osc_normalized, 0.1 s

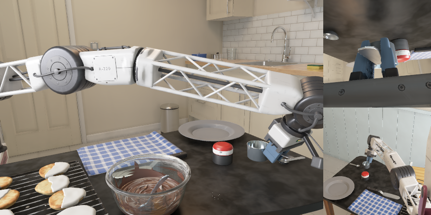R 770 956 72, -50 -3 -87, 7 -100 0, 14. Camera 1225 412 374, -88 41 -24, 43 90 -3

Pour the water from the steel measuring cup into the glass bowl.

[0.012, -0.103, 0.090, 0.000, 0.000, 0.000, 1.00]
